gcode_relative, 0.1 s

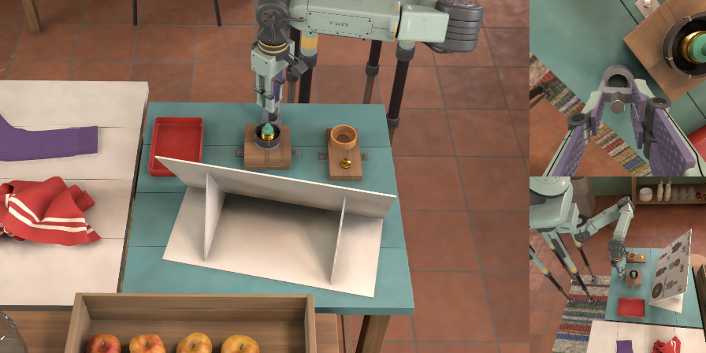R 487 -299 84, 0 0 -100, 68 -74 0, 28. Camera 1653 -476 1225, -63 9 -77, 12 99 1

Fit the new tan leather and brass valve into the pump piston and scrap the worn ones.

G91 G1 X0.0 Y-0.1 Z6.0
